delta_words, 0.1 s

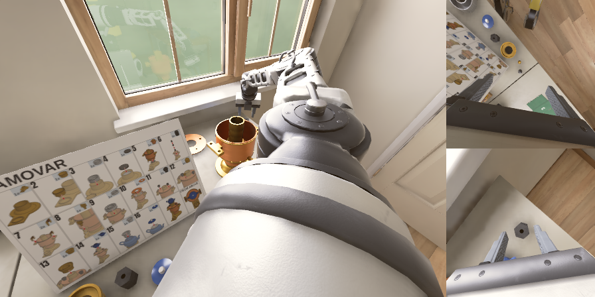R 117 448 726, 3 95 30, 99 0 -10, 55. L -361 206 -31, 0 100 0, -41 0 -91, 110. Base. Head -66 43. Camera 527, 0 69 73, 100 0 0

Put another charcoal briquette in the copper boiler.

R down 2 tipaway 0 B500500500
